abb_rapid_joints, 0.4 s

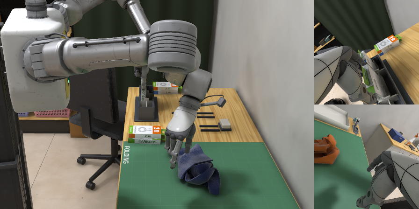R joints 96 69 -109 129 107 -92 -152, 446 -338 1014, -1 0 -100, -72 -70 1, 53, tips 11 4 134, 16 99 135, 7 47 80, -11 44 71. L joints 96 67 -121 118 -115 85 -21, 479 384 965, 7 6 -100, -13 -99 -7, 55, tips 11 -2 134, 17 -98 135, 7 -47 74, -11 -44 65. Torso joints 794. Base. Camera 143 -1241 1636, 22 88 -43, 97 -23 2
T_ROB_R: MoveAbsJ [96.0,68.5,-109.1,129.2,106.7,-92.4,-152.4], vmax, fine, tool0;
T_ROB_R: g_MoveTo 52.9;
T_ROB_R: Set_thumb [10.9,3.8,134.2];
T_ROB_R: Set_index [16.2,98.8,135.3];
T_ROB_R: Set_middle [6.6,47.0,80.2];
T_ROB_R: Set_ring [-11.0,43.8,71.0];
T_ROB_L: MoveAbsJ [96.1,66.6,-121.1,118.3,-114.9,84.8,-21.0], vmax, fine, tool0;
T_ROB_L: g_MoveTo 54.9;
T_ROB_L: Set_thumb [10.6,-1.7,133.7];
T_ROB_L: Set_index [17.0,-98.5,135.2];
T_ROB_L: Set_middle [7.0,-47.2,73.8];
T_ROB_L: Set_ring [-10.5,-44.2,65.3];
Set_torso [794.4];
Set_base [0.0,0.0,0.0];

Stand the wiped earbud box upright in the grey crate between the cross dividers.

T_ROB_R: Set_thumb [10.7,3.8,134.1];
T_ROB_R: Set_index [16.2,98.2,135.3];
T_ROB_R: Set_middle [6.6,47.1,80.4];
T_ROB_R: Set_ring [-11.0,43.8,71.1];
T_ROB_L: g_MoveTo 60.0;
T_ROB_L: Set_thumb [10.3,1.8,133.9];
T_ROB_L: Set_index [16.9,-103.0,135.1];
T_ROB_L: Set_middle [7.0,-47.2,73.2];
T_ROB_L: Set_ring [-10.5,-43.9,65.8];
Set_base [-0.1,0.0,0.0];
